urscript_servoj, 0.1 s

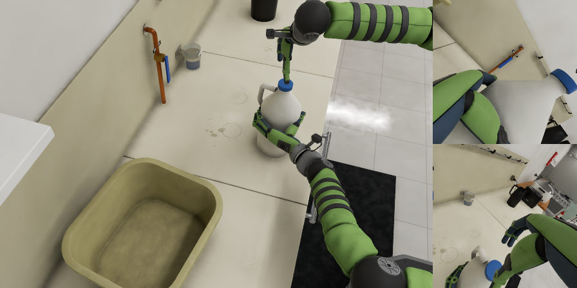R joints -19 44 0 48 -55 93 87, 737 -203 324, 0 0 -100, 32 -95 0, 81, tips 15 -7 143, 23 89 144, 6 89 144. L joints 9 74 48 92 -12 -37 28, 727 -210 142, 22 -97 -7, -98 -22 0, 114, tips 16 28 140, 23 -101 144, 6 -101 145. Torso joints 474. Camera 652 682 1039, 19 -61 -77, -95 -31 0
servoj([-0.3347, 0.7690, -0.0086, 0.8371, -0.9575, 1.6315, 1.5161]) # right
rq_move(80) # right
set_thumb([0.015, -0.007, 0.143]) # right
set_index([0.023, 0.089, 0.144]) # right
set_middle([0.006, 0.089, 0.144]) # right
servoj([0.1564, 1.2905, 0.8373, 1.6142, -0.2025, -0.6489, 0.4969]) # left
rq_move(9) # left
set_thumb([0.016, 0.028, 0.140]) # left
set_index([0.023, -0.101, 0.144]) # left
set_middle([0.006, -0.101, 0.145]) # left
set_torso([0.474])

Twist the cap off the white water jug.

servoj([-0.3301, 0.7421, -0.0107, 0.9226, -0.9547, 1.5931, 1.5604]) # right
rq_move(100) # right
set_thumb([0.015, -0.002, 0.144]) # right
set_index([0.023, 0.084, 0.144]) # right
set_middle([0.006, 0.084, 0.144]) # right
servoj([0.1545, 1.2915, 0.8359, 1.6105, -0.2008, -0.6477, 0.4959]) # left
rq_move(44) # left
set_thumb([0.015, 0.004, 0.147]) # left
set_index([0.022, -0.075, 0.144]) # left
set_middle([0.005, -0.080, 0.142]) # left
